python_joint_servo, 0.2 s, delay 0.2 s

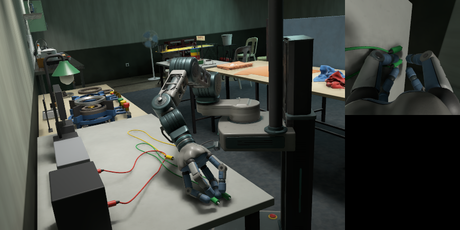R joints 6 -83 58 69 -41 12 15, 152 614 30, -52 60 -61, 25 79 56, 33, tips 0 -26 157, 25 0 157, 0 26 157, -26 0 157. Torso joints 541. Base. Camera 61 1387 502, 23 -93 -29, -97 -21 -10
arm.servo_j([0.110, -1.449, 1.007, 1.204, -0.714, 0.216, 0.268])
arm.gripper.move(0.033)
arm.move_thumb(0.000, -0.026, 0.157)
arm.move_index(0.025, 0.000, 0.157)
arm.move_middle(0.000, 0.026, 0.157)
arm.move_ring(-0.026, 0.000, 0.157)
torso.move(0.541)
base.move(0.000, 0.000, 0.000)

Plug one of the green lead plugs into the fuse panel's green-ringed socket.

arm.servo_j([0.104, -1.443, 1.026, 1.201, -0.711, 0.204, 0.259])
arm.gripper.move(0.027)
arm.move_thumb(0.000, -0.023, 0.157)
arm.move_index(0.021, 0.000, 0.156)
arm.move_middle(0.000, 0.022, 0.157)
arm.move_ring(-0.023, 0.000, 0.155)
